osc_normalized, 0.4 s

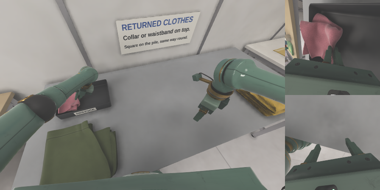R 346 -273 179, -1 0 -100, 71 -71 0, 81. L 567 376 36, -14 60 -78, 18 -76 -62, 8. Base. Head -4 52. Camera 135 -5 585, 61 -4 -79, -7 -100 0

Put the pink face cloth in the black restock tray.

[0.000, 0.000, 0.000, 0.000, 0.000, 0.000, -0.48, 0.041, -0.175, -0.013, 0.000, 0.000, 0.000, 0.90, 0.000, 0.000, 0.000, 0.000, 0.000]
